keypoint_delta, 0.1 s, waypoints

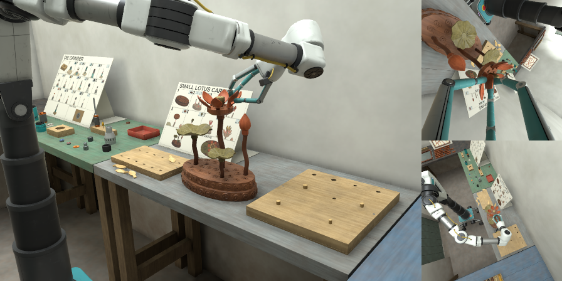R 60 227 1153, -60 56 56, -43 -83 36, 6, tips 0 -20 198, 4 -1 199, -3 -2 199. Base. Camera 543, -1 31 95, 100 4 0

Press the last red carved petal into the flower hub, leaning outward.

R498507505506511495495489504t500508498i481493492m520492491 B500500500
